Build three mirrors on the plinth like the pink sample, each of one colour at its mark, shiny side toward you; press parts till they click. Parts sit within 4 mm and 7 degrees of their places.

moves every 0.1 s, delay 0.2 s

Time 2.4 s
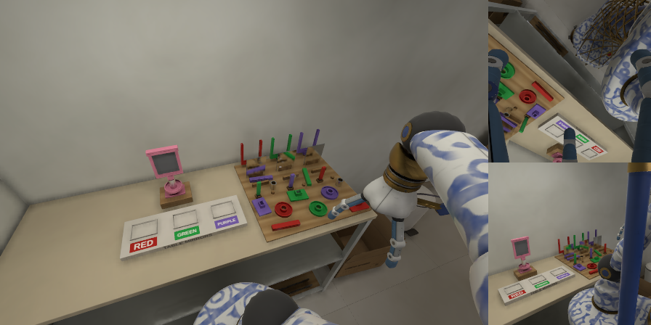C540 R572610317500600500419499441142t500418647i571541647m429541647e543549241

hold
R500497500
R500490500e500491500
R500482500e500482500
R500479500e500478500
R500481500e500479500
R500487500e500484500
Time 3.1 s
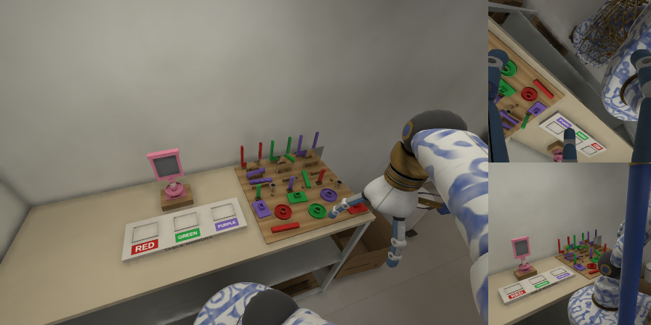C540 R572609317500600500419500441142t500418647i571541647m429541647e543550241

hold
hold
hold
hold
hold
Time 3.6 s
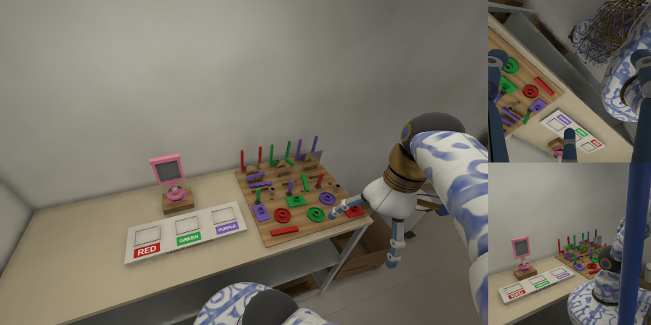C540 R572610317500600500419499441142t500418647i571541647m429541647e543549241

B500497493
B501490478
B501481461
R501500502 B501475447
B501472439
B501472437
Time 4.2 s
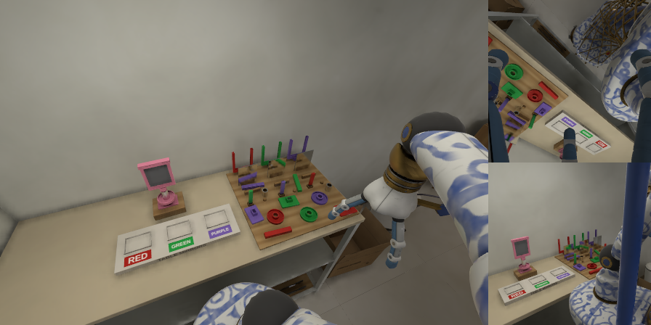C540 R572610317500600500419500441142t500418647i571541647m429541647e544549241

B501473441
B501477451
B501484466
B500493484
hold
